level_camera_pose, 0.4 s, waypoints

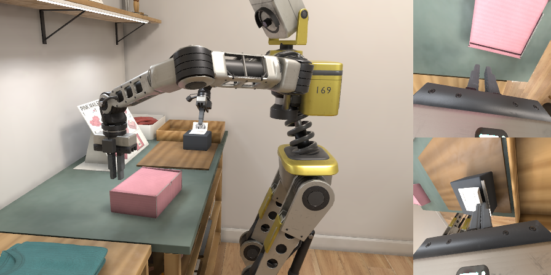R -27 377 1779, -10 87 -48, 18 49 85, 0. L -254 361 971, 0 100 0, 97 0 -26, 13. Base. Camera 499, 0 25 97, 100 -1 0
R493594695490587452518549585000 L437590493500600500597500474013 B500500500

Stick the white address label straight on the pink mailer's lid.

R493588692490587452518549585000
